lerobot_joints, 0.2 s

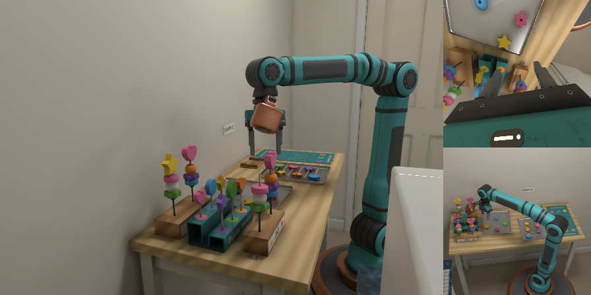R joints -39 -9 99 4 88 -69, 450 333 190, -2 7 -100, -95 -31 0, 67. Camera 355 1214 413, 24 -94 -23, -97 -24 -4
{"j1.pos": -39.0, "j2.pos": -8.6, "j3.pos": 99.2, "j4.pos": 3.7, "j5.pos": 88.0, "j6.pos": -69.3, "grip.pos": 61}

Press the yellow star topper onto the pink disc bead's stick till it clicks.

{"j1.pos": -30.6, "j2.pos": -10.1, "j3.pos": 108.0, "j4.pos": 16.9, "j5.pos": 75.0, "j6.pos": -68.5, "grip.pos": 61}
